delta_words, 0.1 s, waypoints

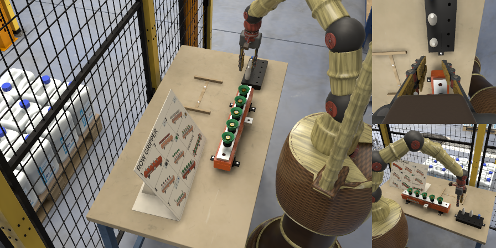R 264 1175 1501, -1 100 0, 95 1 -31, 40. Base. Camera 2136, -2 72 69, 100 2 0

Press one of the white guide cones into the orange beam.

R right 12 down 8 away 40 tipaway 0 B500501500
